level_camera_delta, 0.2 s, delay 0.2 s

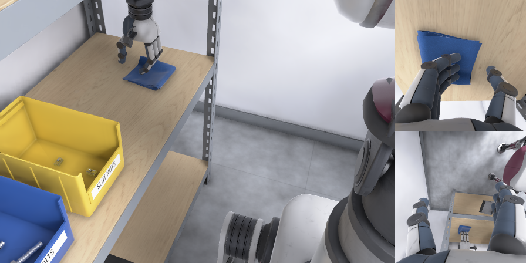R 391 340 808, 0 100 0, -14 0 -99, 126, tips 0 -75 145, 23 74 147, 0 74 147, -23 74 147. L -140 587 893, -5 100 2, -94 -5 35, 54, tips 0 64 146, 23 -8 147, 0 -8 147, -23 -8 146. Camera 1185, 1 69 73, 100 -2 0

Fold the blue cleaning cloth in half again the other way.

R500500500 L515494483504500512504t500504499i500500500m500500500r500500500
